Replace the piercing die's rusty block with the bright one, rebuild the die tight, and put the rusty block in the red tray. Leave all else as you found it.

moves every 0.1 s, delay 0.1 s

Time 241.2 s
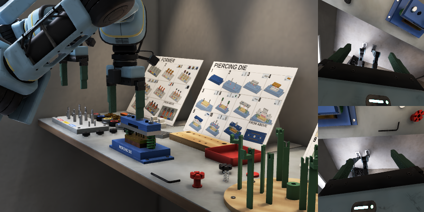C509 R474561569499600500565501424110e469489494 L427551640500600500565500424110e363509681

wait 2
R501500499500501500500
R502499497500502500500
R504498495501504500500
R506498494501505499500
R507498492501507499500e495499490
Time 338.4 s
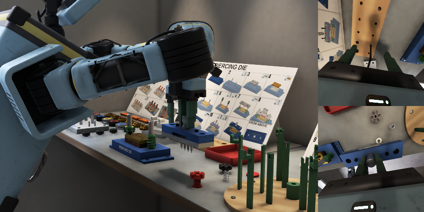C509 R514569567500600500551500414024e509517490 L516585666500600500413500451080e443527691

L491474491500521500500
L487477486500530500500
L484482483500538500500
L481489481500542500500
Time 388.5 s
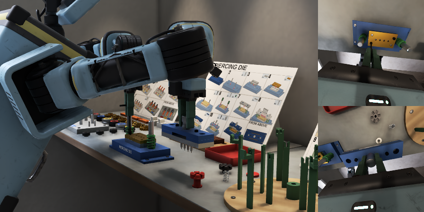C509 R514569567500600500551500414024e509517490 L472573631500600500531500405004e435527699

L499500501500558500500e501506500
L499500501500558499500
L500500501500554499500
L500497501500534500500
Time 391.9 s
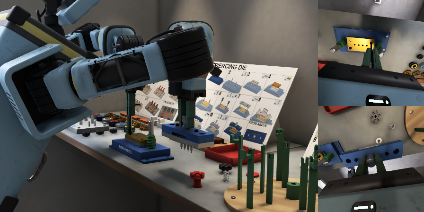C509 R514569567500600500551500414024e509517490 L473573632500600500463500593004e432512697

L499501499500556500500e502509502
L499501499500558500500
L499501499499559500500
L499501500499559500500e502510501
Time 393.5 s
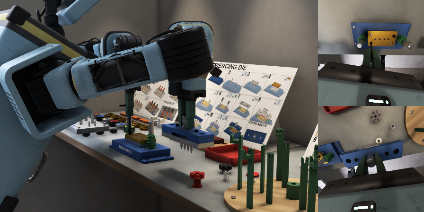C509 R514569567500600500551500414024e509517490 L472573632500600500520500402004e435528699

L499500501500558500500
L500500501500553499500
L499497501500534500500
L499494500500509500500e500494499
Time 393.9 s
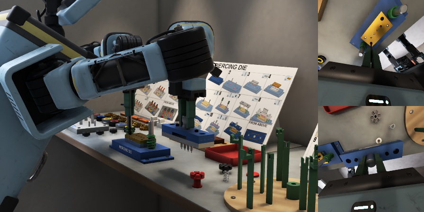C509 R514569567500600500551500414024e509517490 L472573632500600500441500419004e435531699

L499495500501478500500
L499498500501454500500
L499499499500445499500
L499499499499443499500e498491500
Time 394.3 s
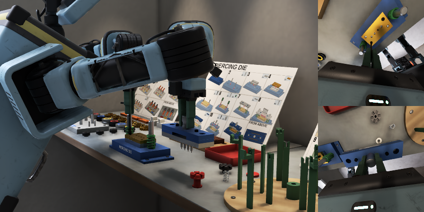C509 R514569567500600500551500414024e509517490 L472572632500600500461500408004e435528699

L499500499499442500500
L499500499500442500500
L499499499500443500500e499492499
L500499499500443500500
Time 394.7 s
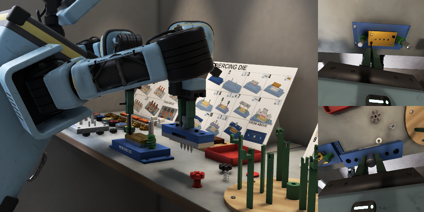C509 R514569567500600500551500414024e509517490 L472572632500600500544500410004e435525699

L500499499500442500500e498490500
L500500499500442500500
L500499500500442499500
L500500500500443499500e497490500
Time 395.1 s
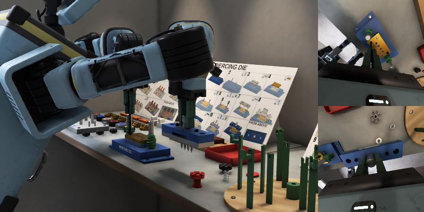C509 R514569567500600500551500414024e509517490 L472571631500600500597500474004e434521698

L500499500500442500500
L500499500500442500500
L500499501500442500500e497489499
L500500501500443500500
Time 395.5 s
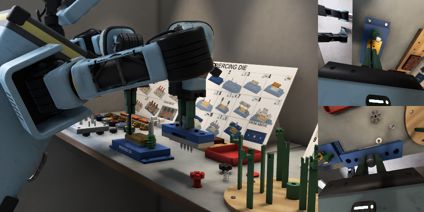C509 R514569567500600500551500414024e509517490 L473571631500600500583500556004e434518698

L500499501500442499500
L499500501500442499500e496489499
L499499501500443500500
L499500501500447500500
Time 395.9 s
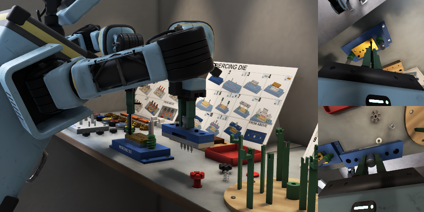C509 R514569567500600500551500414024e509517490 L473571632501600500512500599004e432513698

L499503500500466500500
L498506500500487500500
L499505500
hold
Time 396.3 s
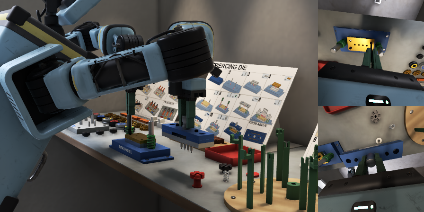C509 R514569567500600500551500414024e509517490 L473573632500600500461500592004e432511697

hold
L499501500500524500500e501502500
L499500499500548500500
L499500499500558500500
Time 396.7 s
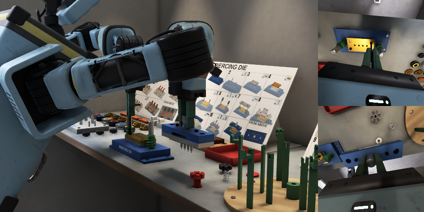C509 R514569567500600500551500414024e509517490 L473573632500600500473500596004e432511697

L499500499500558500500e503512502
L499500499499558500500
L499500499500558500500e502510502
L498500500500557500500
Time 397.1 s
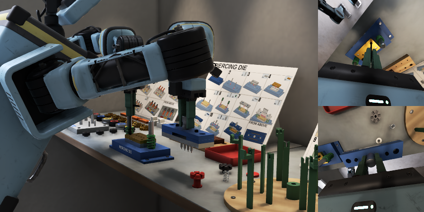C509 R514569567500600500551500414024e509517490 L473573631500600500555500583004e433516698

L498500500500558500500e501508502
L498500500500558500500
L498500500500557500500
L498500500500557500500e501507501
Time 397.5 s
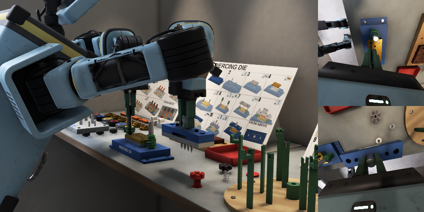C509 R514569567500600500551500414024e509517490 L473573631500600500599500513004e434520699

L498500501500558500500
L498500501500558500500
L499500501500558500500
L499500501500558500500e501506501
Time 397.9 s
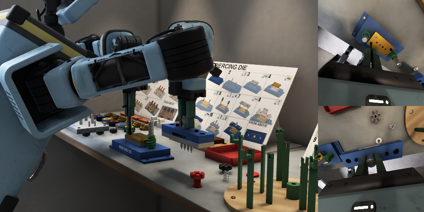C509 R514569567500600500551500414024e509517490 L472573631500600500575500434004e434524699

L499500501500558500500
L499500501500557500500
L499500501501557500500e501507501
L499500501500558499500
